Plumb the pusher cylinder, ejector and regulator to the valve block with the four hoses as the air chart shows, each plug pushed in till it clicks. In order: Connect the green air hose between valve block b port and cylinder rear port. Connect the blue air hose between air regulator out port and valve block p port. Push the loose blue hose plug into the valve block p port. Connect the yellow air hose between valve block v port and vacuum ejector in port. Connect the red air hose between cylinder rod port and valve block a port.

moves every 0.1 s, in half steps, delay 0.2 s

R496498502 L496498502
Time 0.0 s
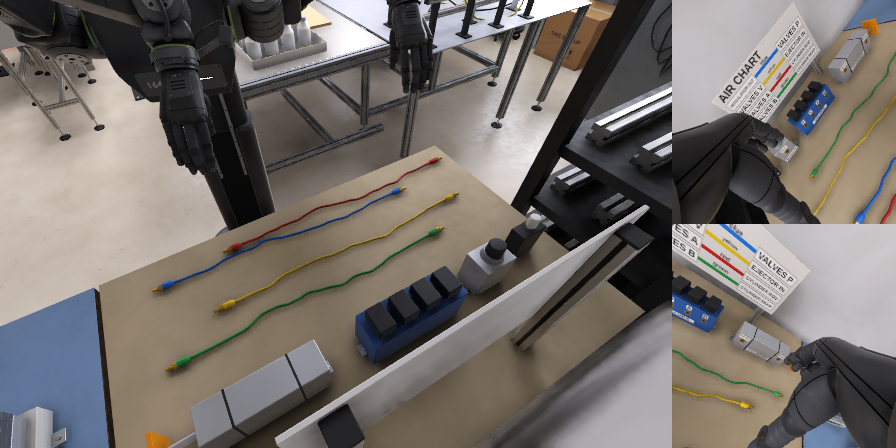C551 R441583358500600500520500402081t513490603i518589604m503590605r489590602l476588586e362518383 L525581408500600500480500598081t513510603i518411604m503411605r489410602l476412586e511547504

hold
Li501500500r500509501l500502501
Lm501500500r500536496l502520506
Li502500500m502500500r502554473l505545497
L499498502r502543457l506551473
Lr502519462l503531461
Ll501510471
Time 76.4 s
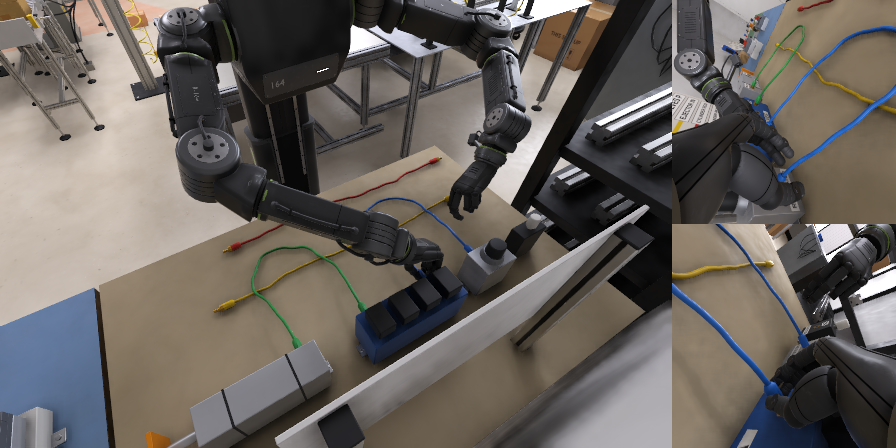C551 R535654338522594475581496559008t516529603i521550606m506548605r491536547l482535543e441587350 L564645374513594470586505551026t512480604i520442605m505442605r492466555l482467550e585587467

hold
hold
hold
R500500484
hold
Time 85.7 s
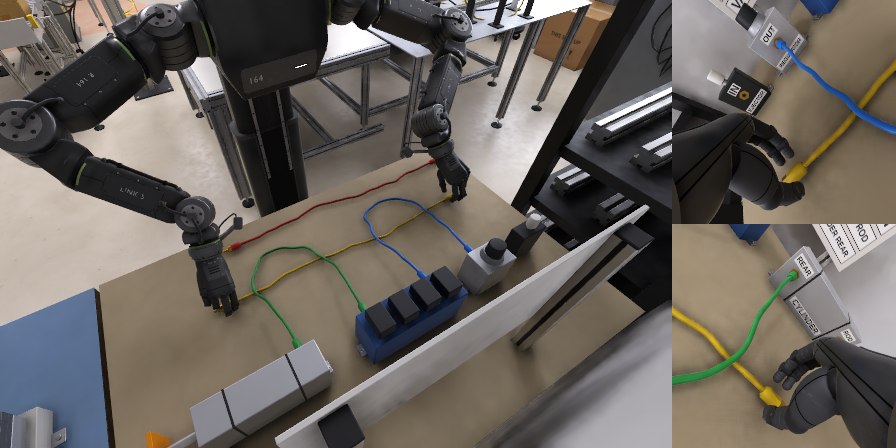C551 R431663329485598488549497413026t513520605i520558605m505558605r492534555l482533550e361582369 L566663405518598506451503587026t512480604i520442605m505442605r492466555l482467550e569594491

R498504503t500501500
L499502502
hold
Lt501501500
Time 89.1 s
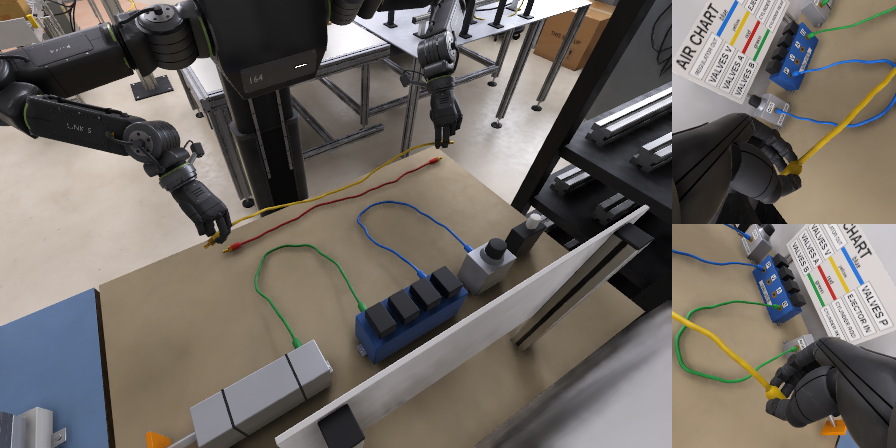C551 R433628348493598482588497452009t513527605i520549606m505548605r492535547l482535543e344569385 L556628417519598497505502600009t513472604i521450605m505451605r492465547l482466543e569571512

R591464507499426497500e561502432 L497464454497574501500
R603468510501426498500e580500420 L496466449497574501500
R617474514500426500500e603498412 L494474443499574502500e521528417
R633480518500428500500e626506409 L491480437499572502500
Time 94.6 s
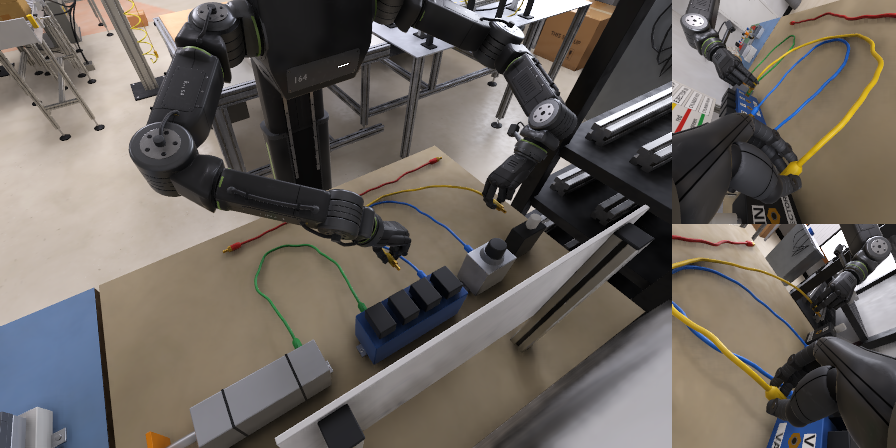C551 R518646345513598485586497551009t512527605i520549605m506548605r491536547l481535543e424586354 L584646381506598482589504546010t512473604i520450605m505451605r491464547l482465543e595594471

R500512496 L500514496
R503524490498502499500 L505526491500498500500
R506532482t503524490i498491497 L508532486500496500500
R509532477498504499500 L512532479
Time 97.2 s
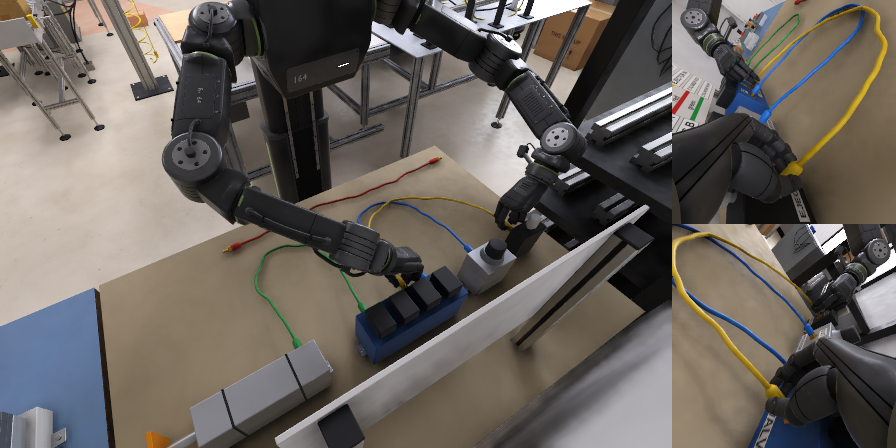C551 R524653334514598485585496552009t514528605i520550606m506548605r491536547l481535543e434592355 L590654371506598481587504549010t512473605i519450605m506451605r491464547l482465543e591597458

Lt502478491
Rt502533483i497483493m499482489 Lt504467483i497517492m499516491
Rt504542473i495478489m499477484 L501498498t506459473i496522488m499521487
R499500495498498499500t505542472i494477489 L504500498498502499500t506459473i495523488
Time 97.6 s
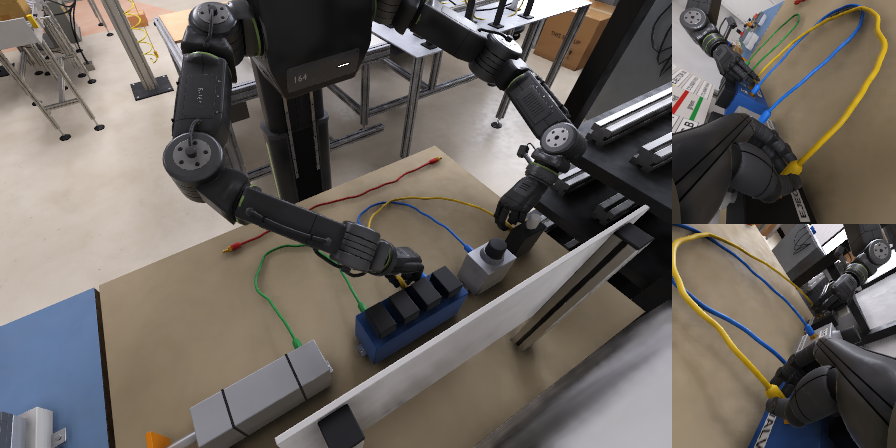C551 R524653334514598485585496553009t514528604i520550606m505548605r491536547l481535543e434592355 L590654371506598482587503549009t513472604i519450605m504451605r491464547l482465543e591597458

R499500490493494496500t505544471m497477485 L508500495495506497500t506458472
R500502484490490494500t505543471 L511502490491510495500
R503502479488488493500 L513504487488512493500i494523488
R504504477488488493500i494476488 L515504483488512493500
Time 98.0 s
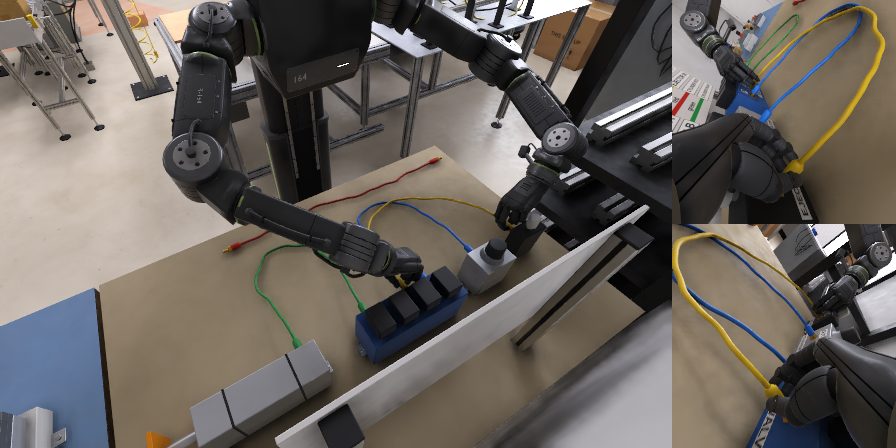C551 R524653334515597483584496554008t514528604i522549606m506548605r491536547l481535543e434592355 L591654371507598480588504547008t514471604i522451605m505451604r491464547l482465543e591597458

R504504477488490493500 L515504486488512493500
R505504475490492494500 L516504484489510496500
R506504474491492495500 L517506482490508497500t503460474i494525487
R507504472493494496500t504541472i494473486m497477486 L517506480493506496500t504460472i495524488m498522487
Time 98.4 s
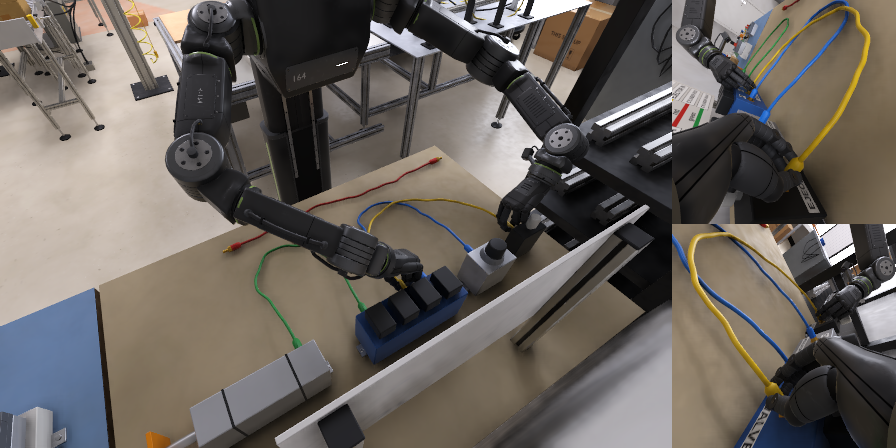C551 R524654332520596479579497561008t516530604i520550606m506548605r491536547l481535543e435594356 L592654370508596473592503540007t516470604i521449606m506451605r491464547l482465543e590598456

R507506472493496496500 L517506480493504496500
R506506474495498497500
L516506484
L515506486500498500500
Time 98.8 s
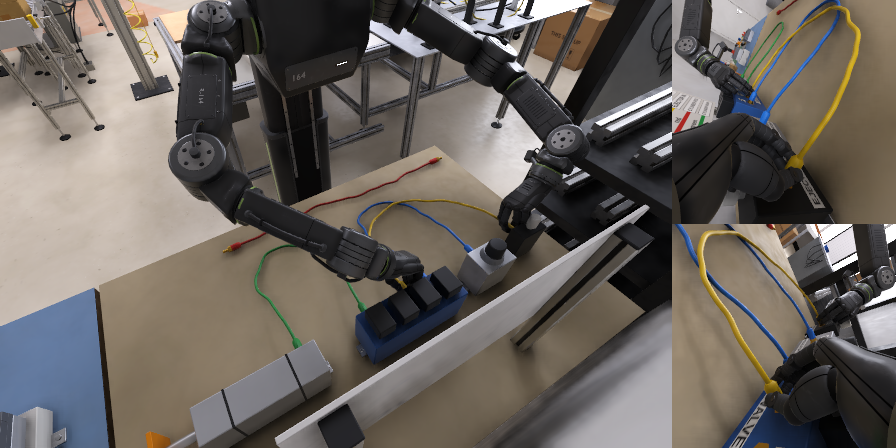C551 R525654331523594476577497564007t518531604i522551607m506549605r491536547l481535543e436594356 L593654369509594468593504535007t518468603i520448606m505450605r491464547l482465542e589598455

hold
hold
hold
R501504487e495492497 L508504491
R498502496e486490496 L501502498
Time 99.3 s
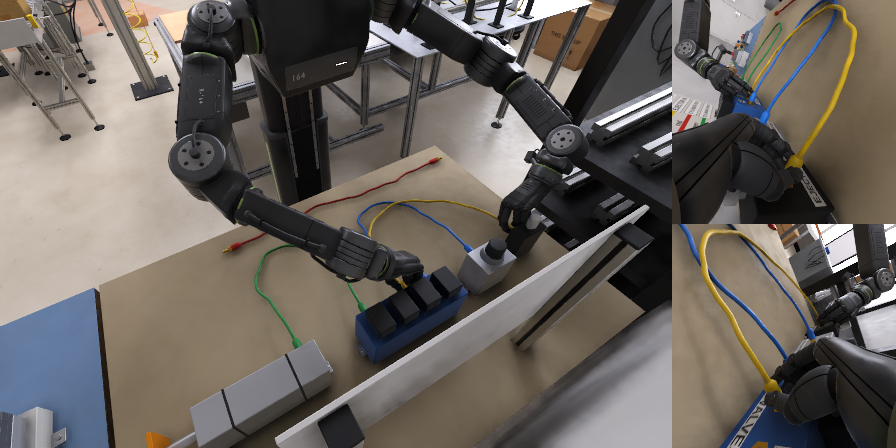C551 R525653331524594476576497565007t518531603i522552607m506549606r491536547l481535543e436595356 L593654369509594466594504534007t518468603i520447606m505450605r491464547l482465543e589599455

R495502504e481490496 L497500505
R494500510 L492498509
L492498509
hold
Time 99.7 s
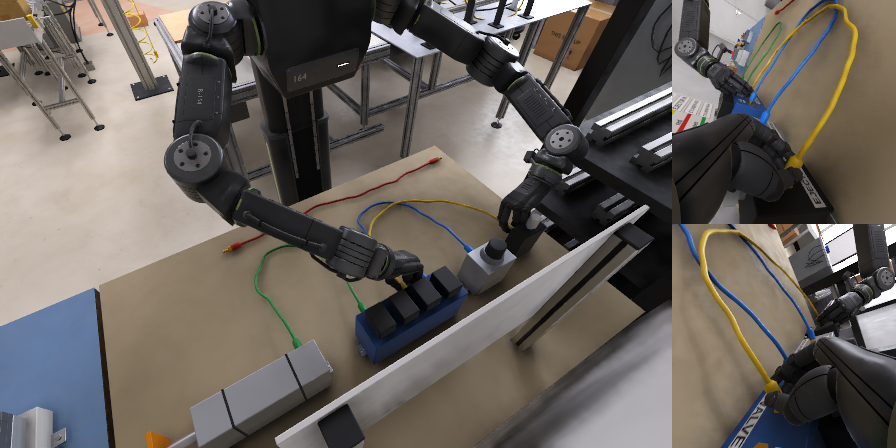C551 R525654331524594475576497564007t518531604i522552607m506549606r491536547l481535543e434593356 L592654369509594467594503535007t517468603i519448606m505450605r491464547l482465543e590598457

hold
hold
R494496506t502532482i495479491m498482490 L496496507t502469483i498520492m499517491
R494494506t500512496i498492498m499493497 L495494509t501488496i500507498m500506498
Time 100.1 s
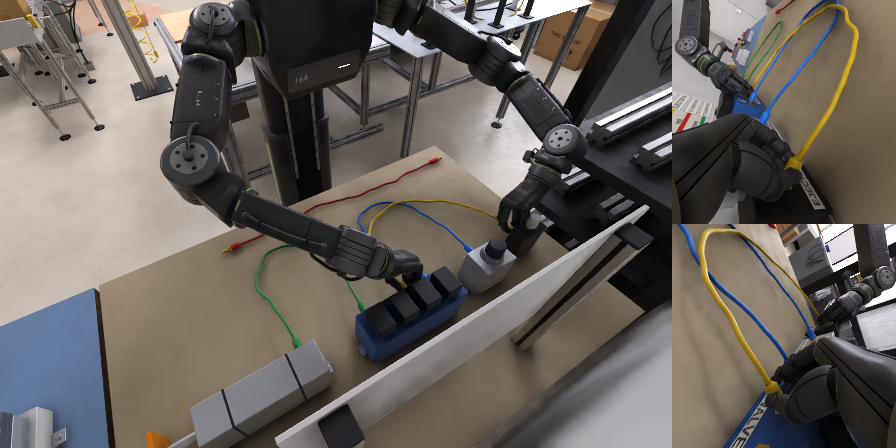C551 R525654331524594475577497564007t517531604i521551607m505549606r491536547l481535543e432593355 L592654369509594467593504536007t516469603i519448606m505450605r491464547l482465543e591598459

R493492508t500499500i500501500m500501500 L495492509t500501500i499499500m500499500
R493490508i500501500 L494490510i499498500
R492486509t500499499i500502499m500502499 L494486510t501500499i499498500m500498500
R492478509i500502500m500502500 L494478510t501501499i499498500m500498500
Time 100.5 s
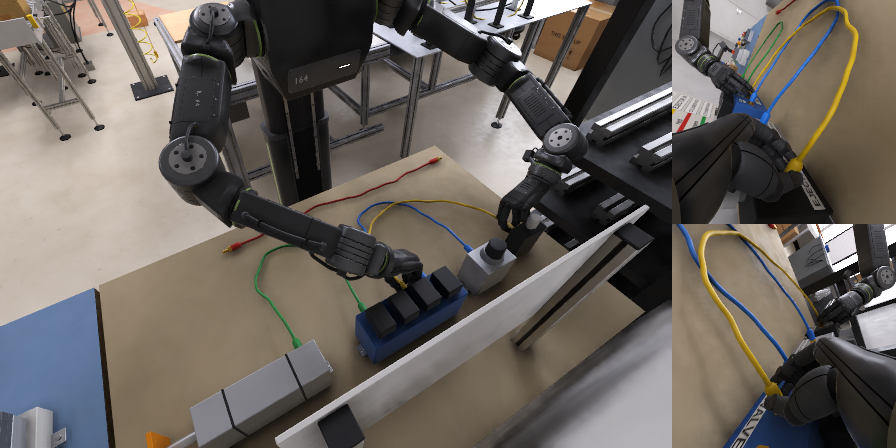C551 R524653332524594475577497564011t516528604i521553607m505550606r491536547l481535543e432593355 L592653369509594468593504536011t516472604i520447606m505449605r491464547l482465543e591598460

R490460513t500495500i500506499m500506500r500499501l500500501 L492460514t500506500i499495500m500494500r500501501l500501501
R484442516500504500500t498492501i499506499m500508500 L490442520500496500500t498508501i500495500m500494500r500501504
R473440519503522499500t497494501i499504499m500506500r500498505l501498504 L492438530502478501500t497507501i501498499r500501503l501502504
R462446517505542499500i499501500r500499503l501497504e440454495 L492446537502458504500r500501506l500501503e526468566
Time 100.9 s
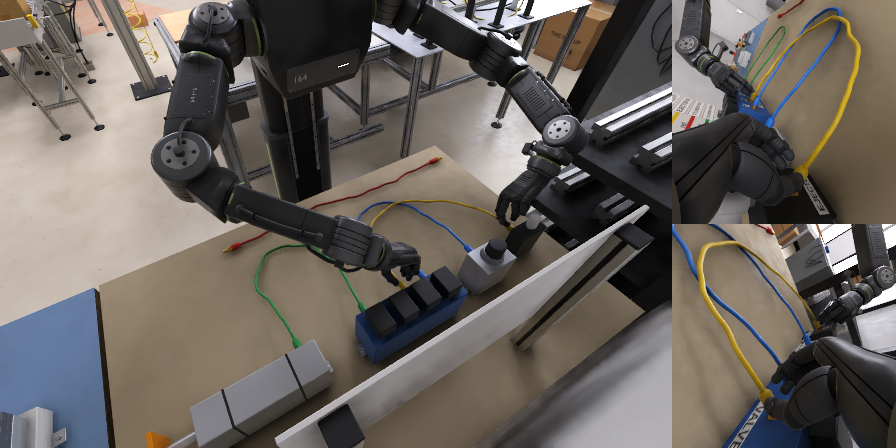C551 R523649333524594475577498564017t516526604i521557606m506554605r491536547l481535543e430591355 L591649371509594468593503536018t516474603i519443606m505445605r491465548l481465543e592597462

R450460514507560497500r500499506l501498504 L496460542500440507500l501501505e522470576
R443470510508570498500t499499500i500499500l500500503 L500470544500430507500r500500504e519468578
R434482505509574496500r500500504 L502480548501426510500t499500500r500500502l501500503e514468578
R429488502509576496500 L505486550501424510500
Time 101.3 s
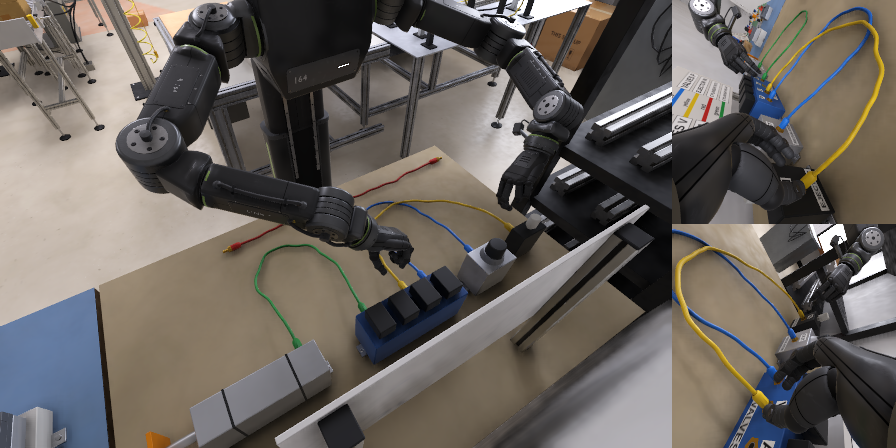C551 R516640335517594471590496543025t513521605i520559606m506558605r491534553l482533548e420584354 L591641377515595472581504558025t514480604i520442605m505442605r491466554l482467548e596592472

R420492497509576496500l501500501 L510492554501424510500l500500501
R415496494509578496500 L510498557502424508500
R408502490508578498500 L514502559502424508500
R403506487508578498500 L517504561500422507500
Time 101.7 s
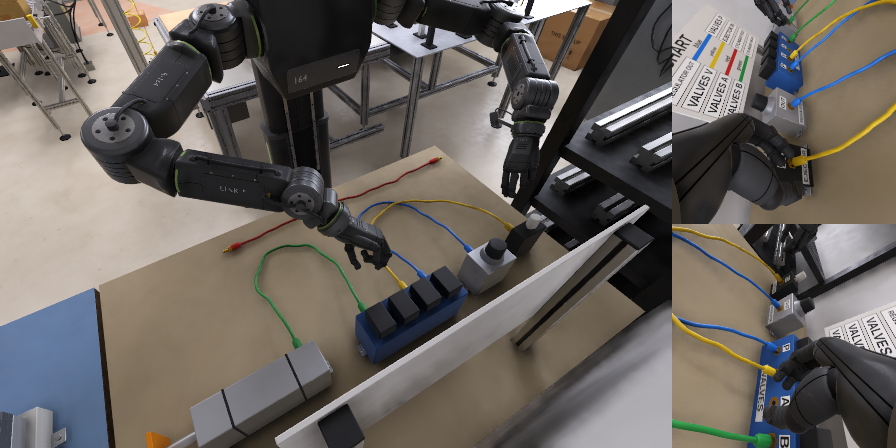C551 R504639335506596471600494501026t513520604i520558606m506558605r491534555l482533550e408580356 L593639386522596481549506587025t513480604i520442605m505442605r491466555l482467550e598587485

R399510486508578498500 L522508562500422507500
R395512484508578498500 L523510563500422507500
R398516484507576500500 L524514561502424508500
R404518482507572500500 L523516555503426507500
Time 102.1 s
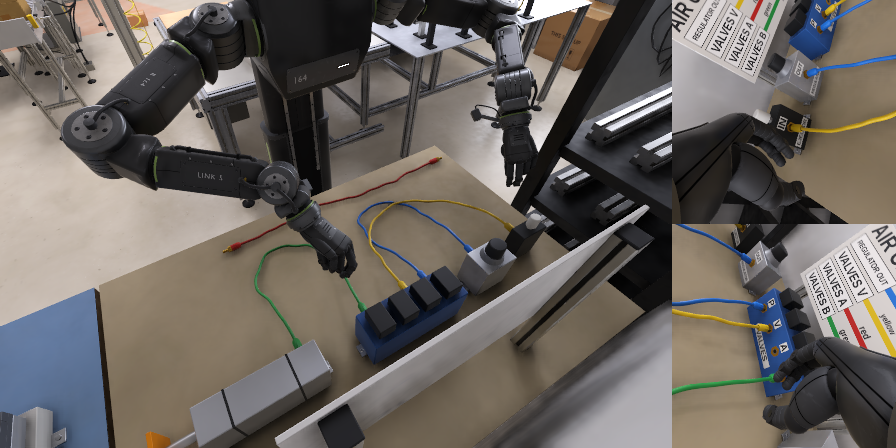C551 R488640334496597476590493457026t513520604i520558606m506558605r491534556l482533550e396582362 L596640396523597492506506600025t513480604i520442605m505442605r491466555l482467550e598584495

R419518484507566500500 L521518547501434505500
R435518487504556500500 L518516536502444504500
R457518491504544500500 L512516526502456504500
R474514494503532502500 L507512516501468503500
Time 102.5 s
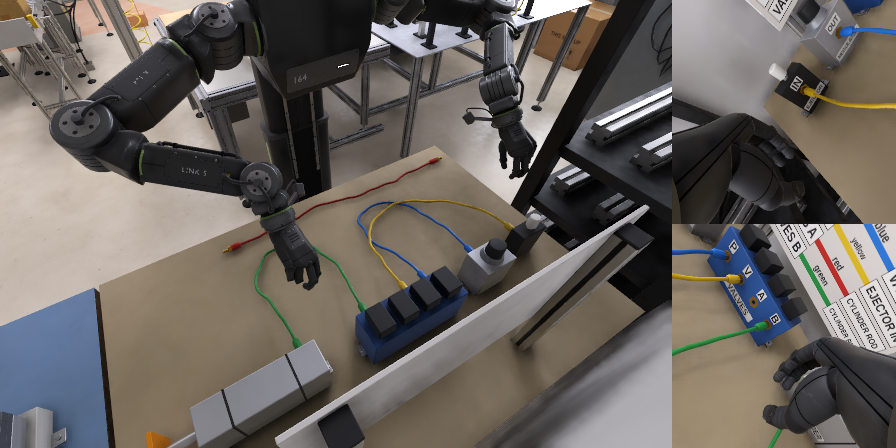C551 R472643331489598483566495425026t513520604i520558606m506558605r491534556l482533550e389583367 L600643406521598502466505594025t513480604i520442605m505442605r491466555l482467550e597585499

R488508497502520501500 L502508508502480501500
hold
hold
R498500503
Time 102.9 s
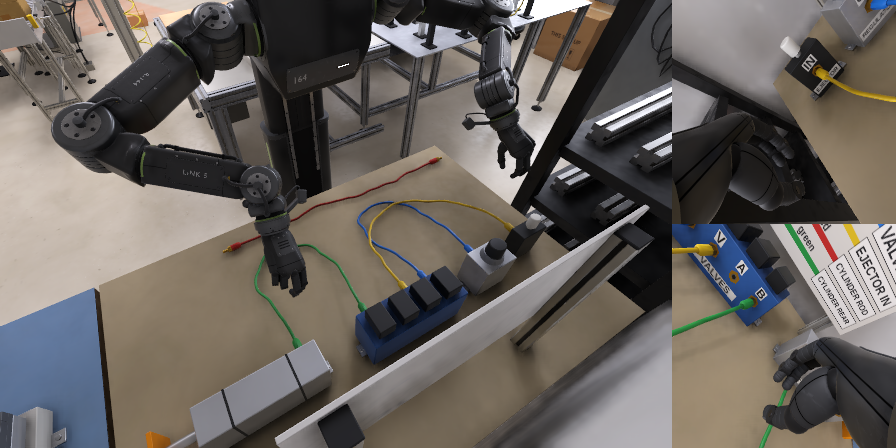C551 R468645330486598487551496414026t513520604i520558606m506558605r491534556l482533550e389584367 L601645408518598506450504586025t513480604i520442605m505442605r491466555l482467550e596586499

hold
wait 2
B499500500
B493498500
B481495500
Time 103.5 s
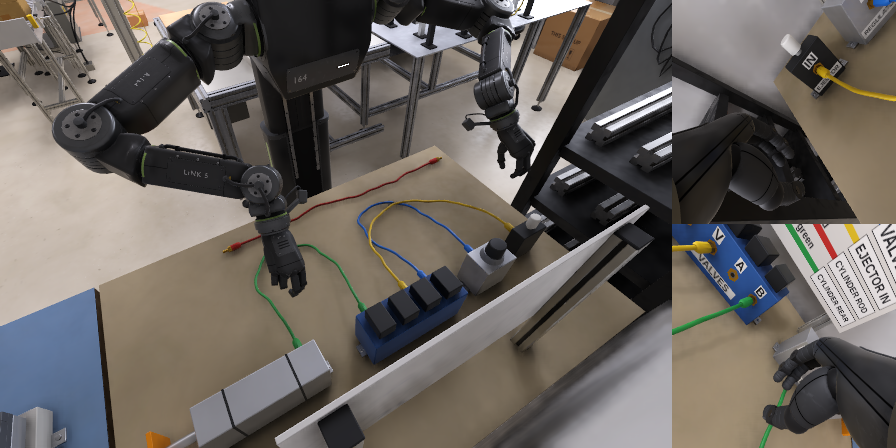C551 R468645330485598487551496414026t513520604i520558606m506558605r491534556l482533550e389584367 L601645408518598507449503586025t513480604i520442605m505442605r491466555l482467550e596587498

B467492500
B455490500
B447488500
B443487500
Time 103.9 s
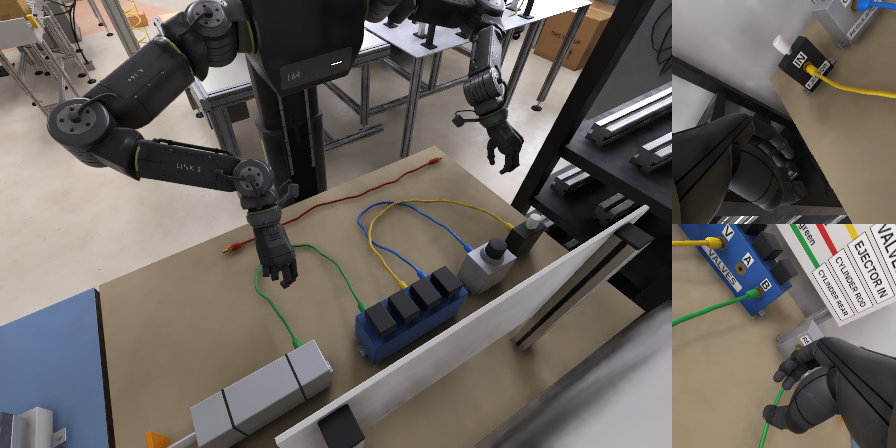C551 R461645337485598487551497414026t513520604i520558606m506558605r491534556l482533550e383584373 L594645415518598507449503586025t513480604i520442605m505442605r491466555l482467550e591586504

B442487500
B445487500
B452489500
B462491500
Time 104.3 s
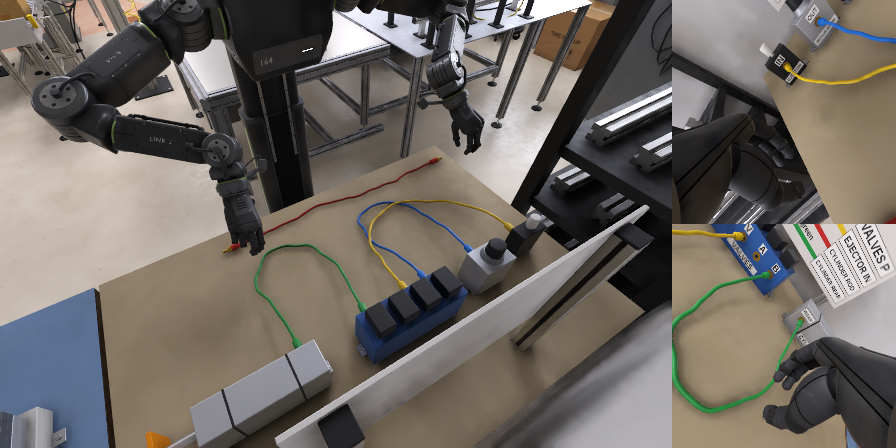C551 R442645357485598487551496414026t513520604i520558606m506558605r491534556l482533550e366584391 L576645435518598507449503586025t513480604i520442605m505442605r491466555l482467550e574587522

B475494500
B488497500
hold
hold
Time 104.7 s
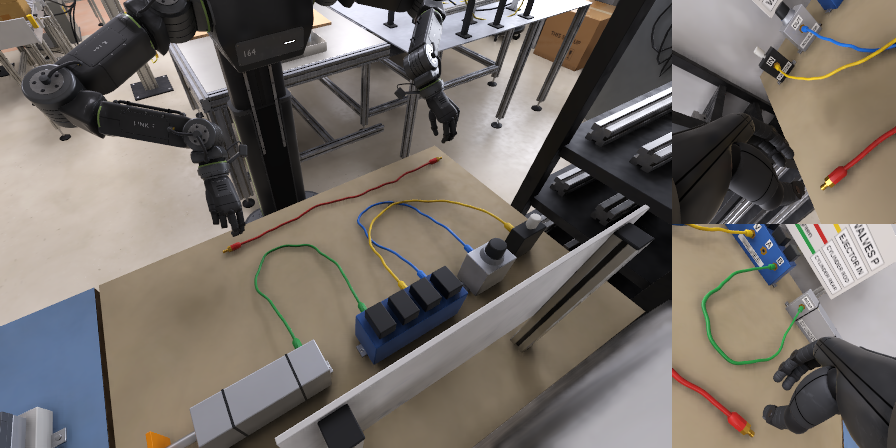C551 R432645368486598487551496414026t513520604i520558606m506558605r491534556l482533550e354584404 L565644446519598507449504586025t513480604i520442605m505442605r491466555l482467550e562587535

hold
hold
R494496506
hold
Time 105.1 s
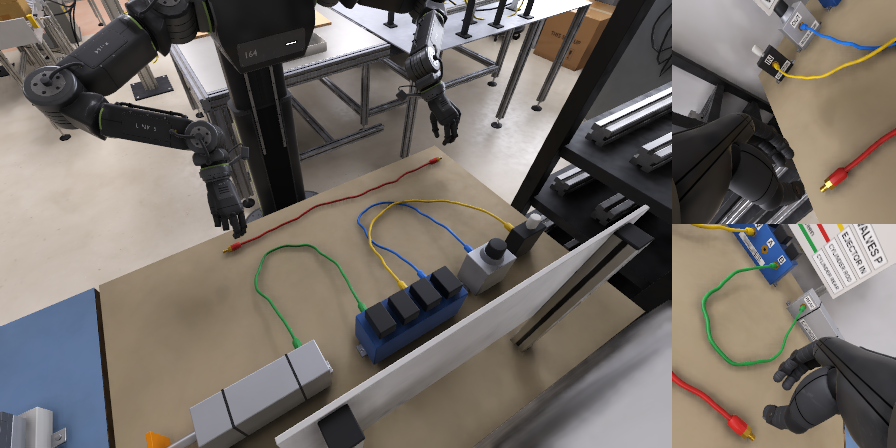C551 R433645367485598487551497414026t513520604i520558606m506558605r491534556l482533550e354584404 L566645445518598507449503586025t513480604i520442605m505442605r491466555l482467550e561587535

hold
hold
hold
hold
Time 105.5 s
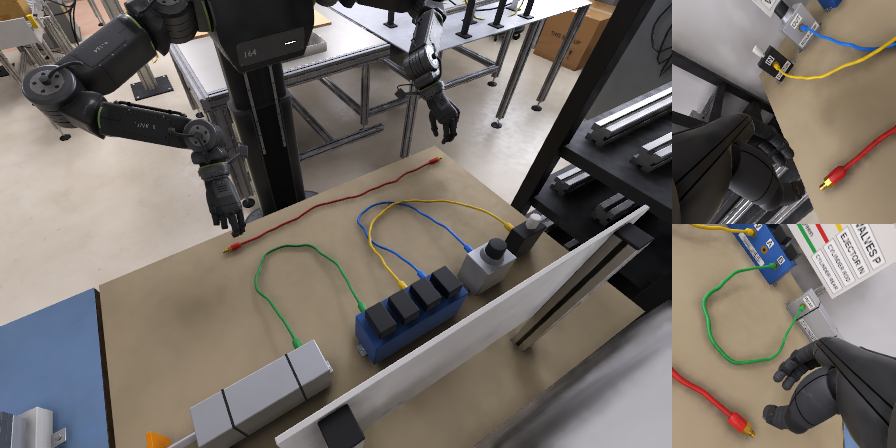C551 R432645367485598487551496414026t513520604i520558606m506558605r491534556l482533550e354584404 L566645445518598507449503586025t513480604i520442605m505442605r491466555l482467550e561587535

R492514505 L496514500
R485532505 L490532497500502500500
R480556507 L488556493500504500500
R478570506500498500500 L486570492498506499500
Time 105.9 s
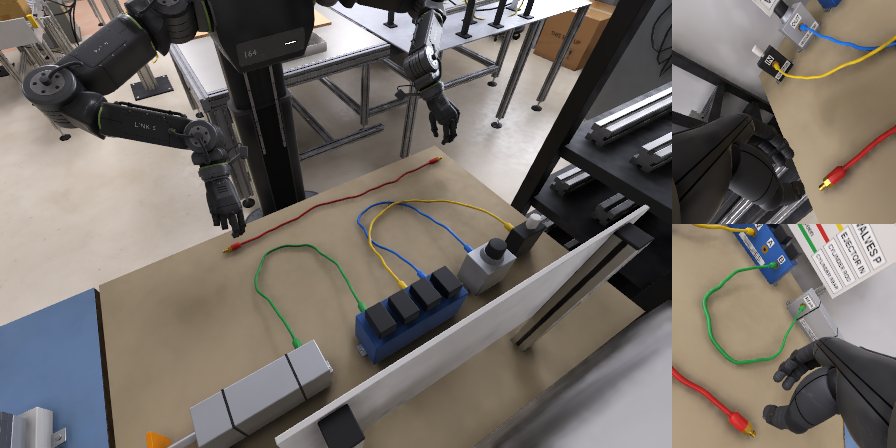C551 R432646367485598487551496414026t513520604i520558606m506558605r491534556l482533550e353584404 L565646445518598507449503586025t513480604i520442605m505442605r491466555l482467550e561587535

R480576507 L487576495
R484572507 L489572496
R490558506 L494558499
R493542503 L496544500
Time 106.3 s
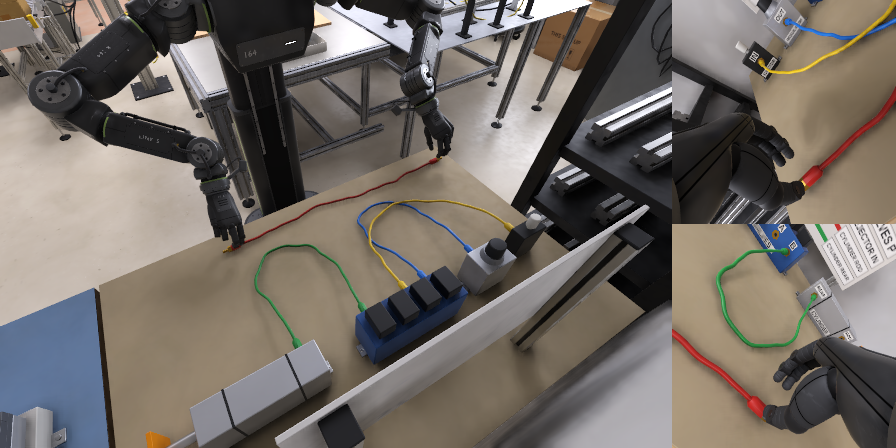C551 R429658368485598487551497414026t513520604i520558606m506558605r491534556l482533550e353587406 L564658444519598506451504587025t513480604i520442605m505442605r491466555l482467550e560592533

R496524502 L497524501
hold
hold
L499502502
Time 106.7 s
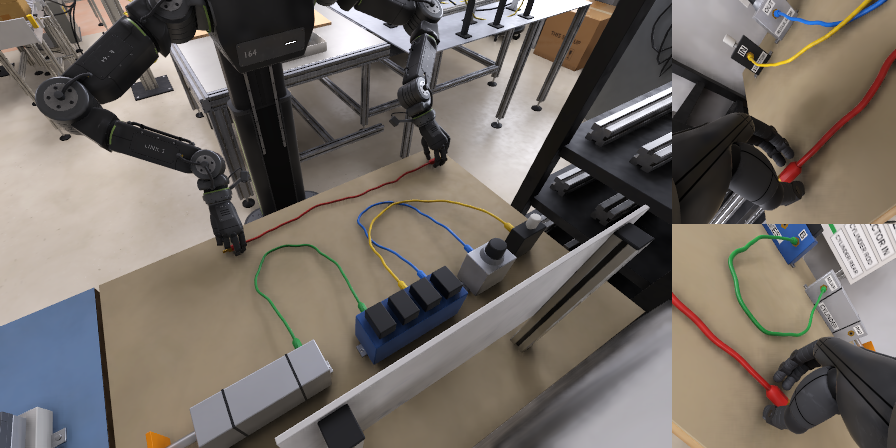C551 R428664368486598487552496414026t513520604i520558606m506558605r491534556l482533550e354590406 L563665443519598506452504587025t513479604i520442605m505442605r491466555l482467550e559597531

hold
Rt499500500
Rt500504500i500494500m500494500 Lt500496500i500504500m500505500
hold
R499504502t500504500i500493500m500494500 Li500504500m500505500
Rt500504500i499492499m500494499 Lt500496500i500505500m500505500
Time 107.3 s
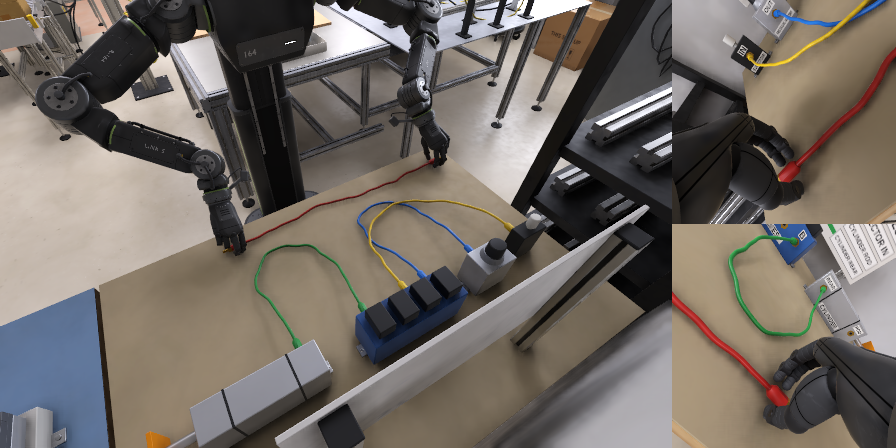C551 R428664368486598487552496414024t513521604i520559606m506557606r491534556l482533550e354591406 L563665443519598506452504587023t512479604i520443605m505443605r491466555l482467550e559597531

Rt500504500i499492499m500494500 Lt500496500m500505500
Rt500502500i500491499m500494500 Li500505500m500506500
R498504503t500499500m499500500 Lt500501500i500506500m500500499
Rt500504499i500497499m499497498 Li500506500m500500499
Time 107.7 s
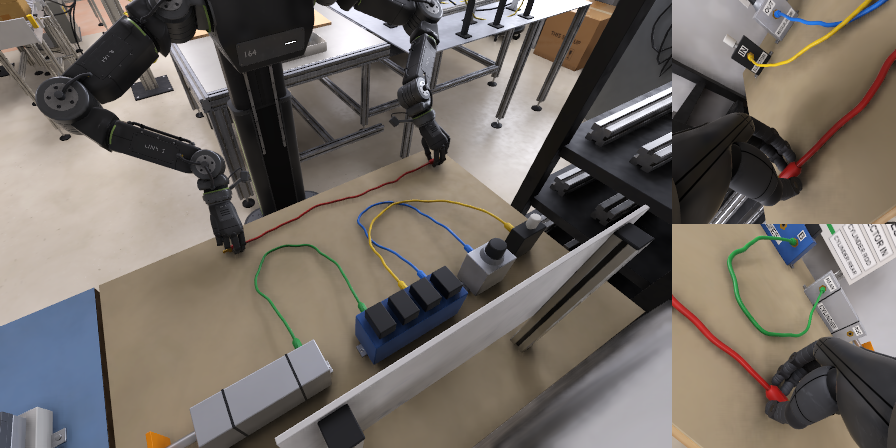C551 R428664368486598487552496414013t513525605i520552606m506550606r491534556l482533550e354591406 L563664443519598506452504587014t512475604i520447606m505449606r491466555l482467550e559597531

Rt501515496i499495498m499494497r500500498l500500499 Li500507499
Rt502523492i498491496m500490495l500500498 Li500508499
Rt502524491i498489496m500489495r500500497 Lt501493498i499504498m500502499
Rm499488495l501500498 Lt502484495i498506497m500506497r500500498l500500498
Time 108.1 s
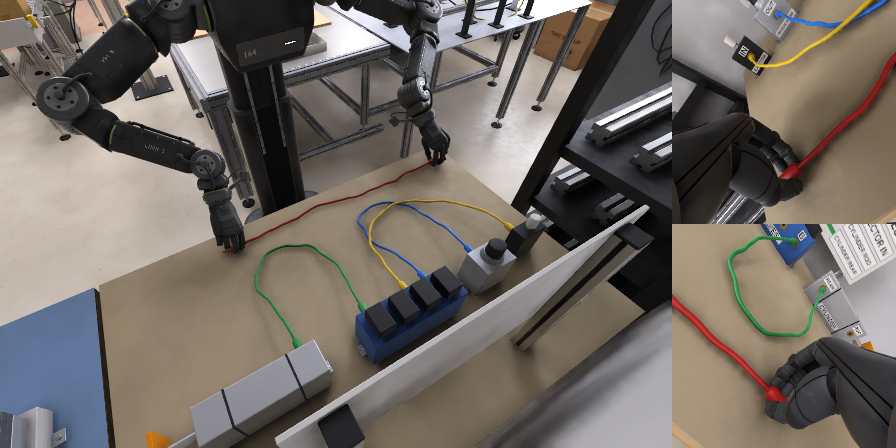C551 R428664368486598487552496414011t513525605i520549606m505549605r491534555l482533550e354591406 L563664443519598505452505587013t512476605i520451606m505450605r491466555l482467550e559597531

Rr500500498l501500498 Lt503477492i497510496m499509496
Rr500500498 L501502503502500501500t503477492i498512495m499510496r500500497l501500498
R498492503m500488494r500500498l500500498 L501492503t503479492l501499498
R499474502 L499472502r500500498
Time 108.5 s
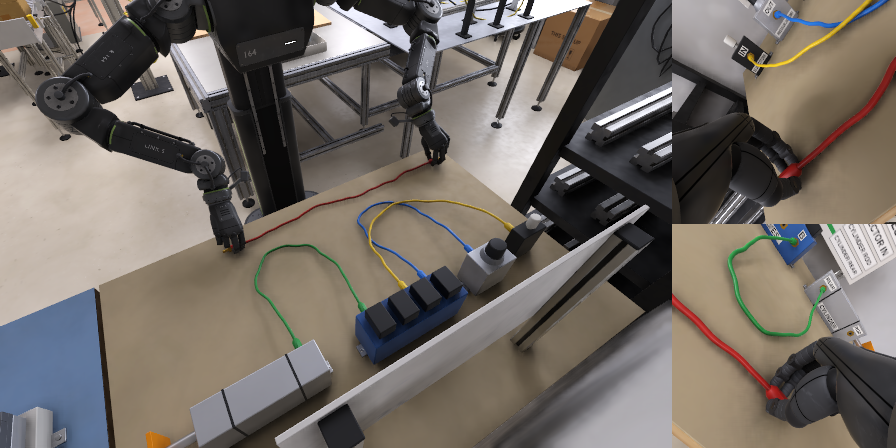C551 R428664368486598487552496414010t513527604i520549605m505548606r491534552l483533547e354591406 L563664443519598505452504587010t512474604i520452606m505451604r491466554l482467549e559597531

R501442503i497489495r500500498l500500498 L496440500r500500498l500500498
R501406503 L490406497t502485495i497508497m500506497r500500498l500500498
R504384505500486500500 L482384494500514500500r500500498
R508374507500464500500r500501498l500501499 L476374490500538500500t503483494i497510496m499507496r500500498l500500498
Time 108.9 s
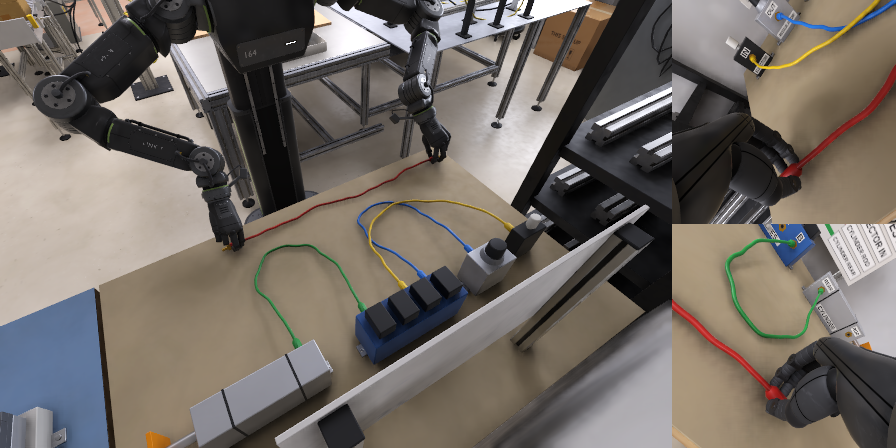C551 R428661368485598487552496414009t513527605i520549605m506548606r492534550l482533545e353589406 L563661443519598506452504587009t512474604i521453606m505451605r492466552l482466546e559595532

R510380506500442500500 L470380484500560500500t503480493i498511496m499508496r500499498
R512392507500430500500 L465392481500572500500t503478492i498512495m499509496r500499498l500499498
R514410508500424500500 L459410478500578500500
R517422507501422498500 L459424476500580500500t503479492r500499499
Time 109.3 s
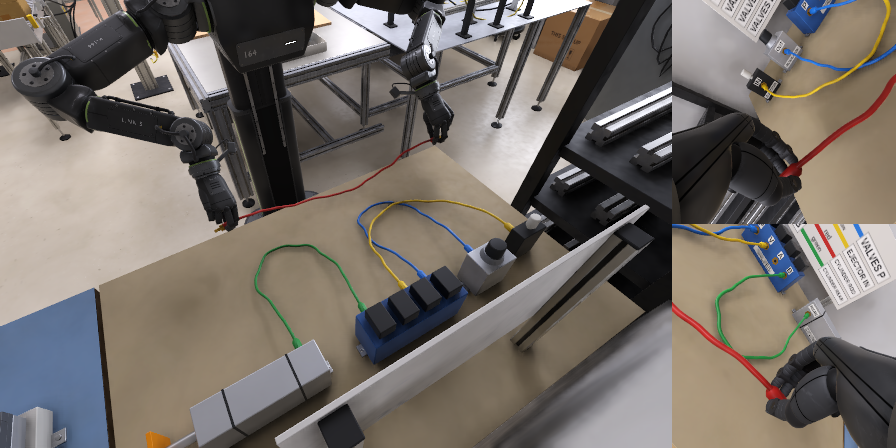C551 R429641369487598485565497424009t513527605i519549605m506548605r492534548l482534544e347580408 L560641441519598503467504594009t512474604i520452606m505451604r492466549l482466544e561587535

R518434506501422498500 L456434472499580502500
R519442504499422497500 L453442470499580502500
R520448505499422497500 L448448467497580501500e508494463
R524456507499422497500 L443456464497580501500e509500450
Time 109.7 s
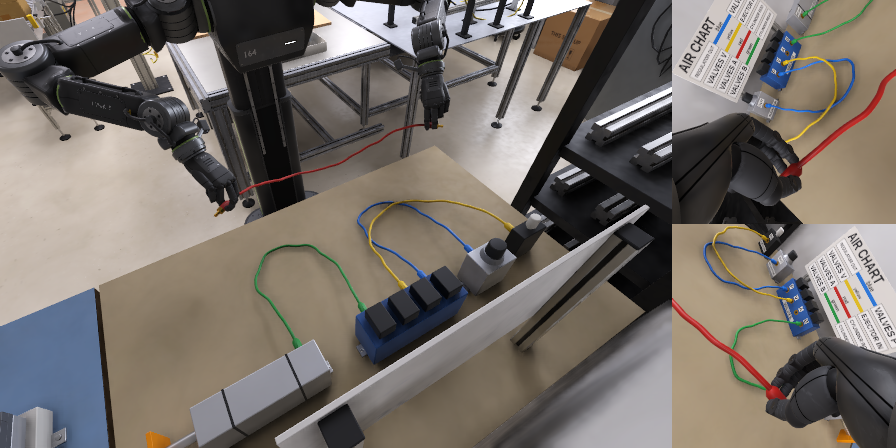C551 R432628370494598482591498458009t513527605i519549605m506548605r492535548l482534543e343574411 L553628437519598495511502599009t512474604i521452606m505451605r492465548l482465543e562581535

R527460509499422497500e527496474 L434462459497578501500
R531468511501422498500e536502468 L426470452499578502500
R535478511501426498500e547502460 L416478446499576502500
R538488514501430498500e549510461 L409486441500570500500
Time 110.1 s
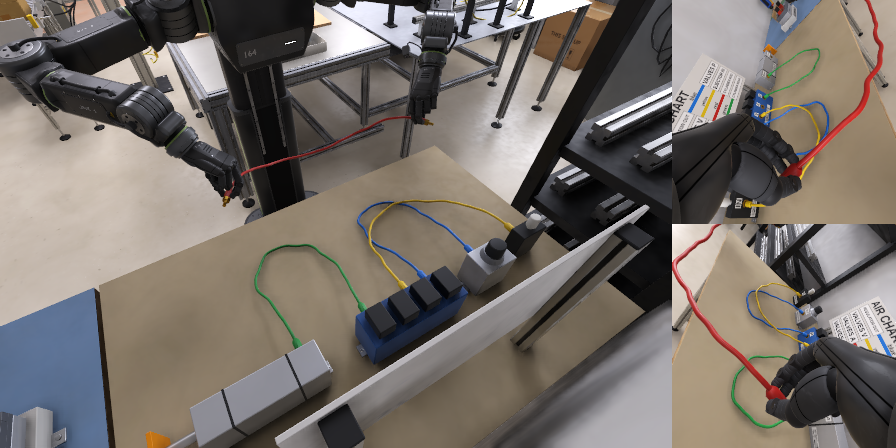C551 R436621371503598480600497502009t513527605i519549605m506548605r492535548l482534543e345573409 L544620431515598487553503585009t512474604i521452606m505452605r492465548l482465543e564581528

R537496512501444498500 L410494444500558500500
R531500511500458500500 L423500454500542500500
R522502511500474500500 L444502469499526502500
Ri499490497m499489495r500501499l500501499 L470502484
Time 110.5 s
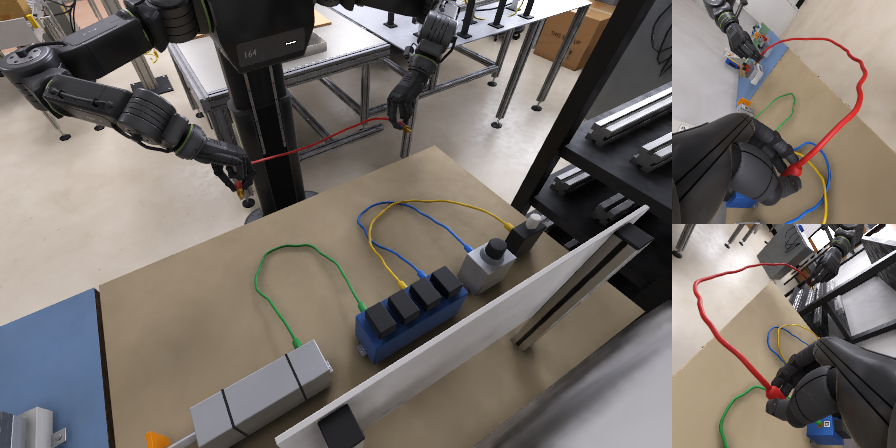C551 R442618372511598484591496541009t513527605i519549605m506548605r492535548l482534543e352574403 L529618421509598482583503556009t512474604i521452606m505452605r492465548l482465543e563585511

Lt502485495i497509496m500506497r500499499
hold
hold
hold
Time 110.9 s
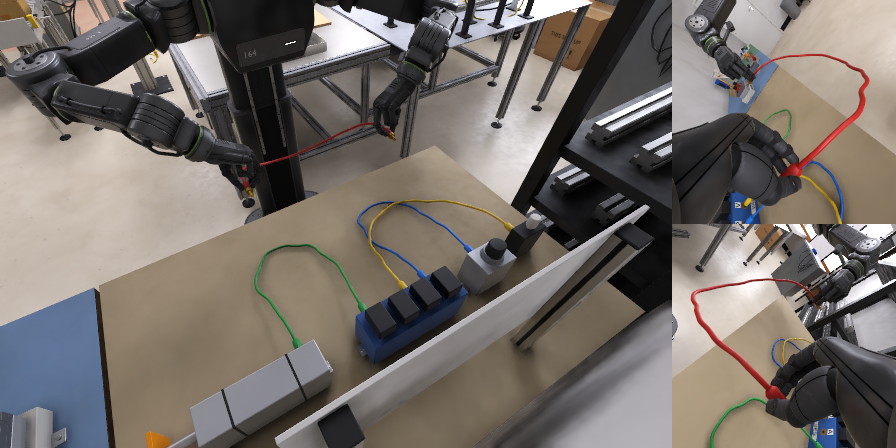C551 R445618373513598485586496551010t513527605i520549605m507548606r492535547l482535543e356575401 L522618417506598481588504546009t512474604i521452606m505452605r492465547l482465543e561587504

hold
hold
B504495500
B511487500
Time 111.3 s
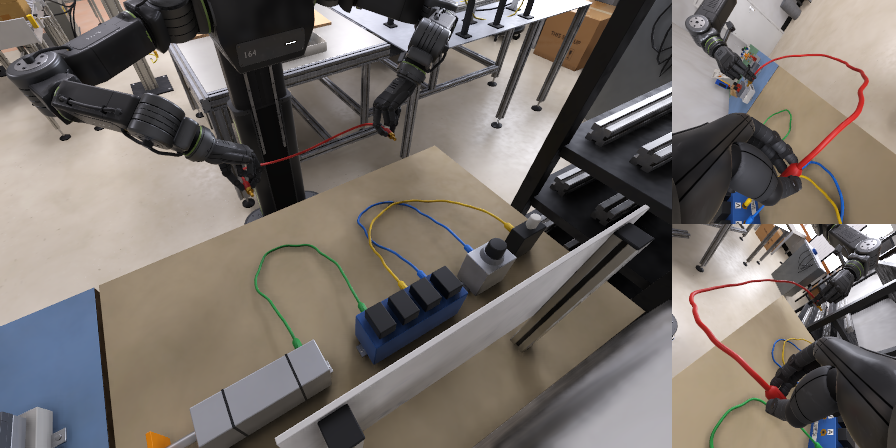C551 R445618373513598485586496551010t513527605i520549606m507548606r492535547l482535542e356575401 L522618416506598481588504547010t512474604i520452605m505452604r492464547l482465543e561587504

B519478500
B527470501
B533463501
B537457500
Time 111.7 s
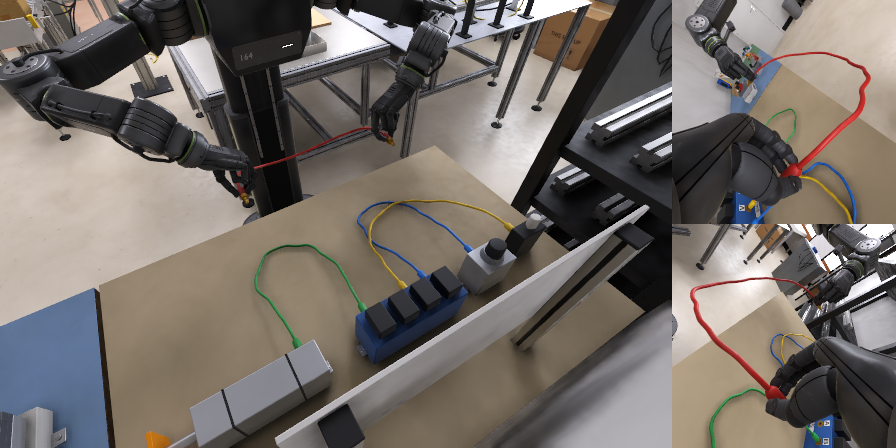C551 R443618366513598485586497551010t513527605i520549606m507548606r492535547l482535542e354575394 L520618409505598481588504547010t512474604i520452605m505452604r492464547l482465543e559587497

B540454500
B542452501
B542451501
B541453501
